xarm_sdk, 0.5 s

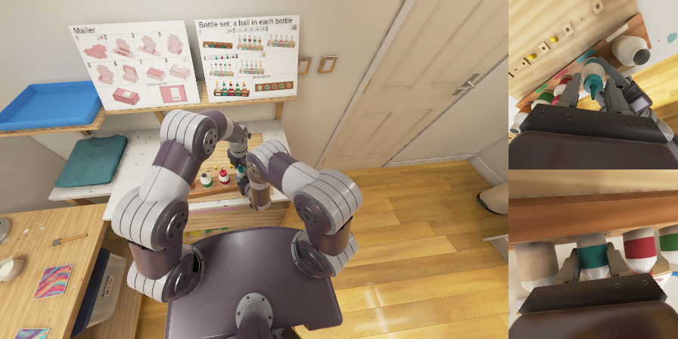R 447 -5 84, 83 28 -48, -32 95 0, 48. L 449 -4 148, 0 0 -100, -66 -75 0, 45. Base. Camera 12 -9 806, 54 -7 -84, -13 -99 0
right.set_servo_cartesian([447.2, -5.1, 84.3, -179.7, 61.3, -161.2])
right.set_gripper_position(430)
left.set_servo_cartesian([449.4, -4.2, 148.0, 180.0, -0.2, -41.5])
left.set_gripper_position(405)
base.move(0.0, 0.0, 0.0)

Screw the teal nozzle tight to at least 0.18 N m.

right.set_servo_cartesian([447.1, -5.3, 84.3, -179.6, 61.3, -161.2])
right.set_gripper_position(341)
left.set_servo_cartesian([449.5, -4.1, 148.2, 180.0, -0.3, -54.3])
left.set_gripper_position(197)
base.move(-0.1, -0.1, 0.0)
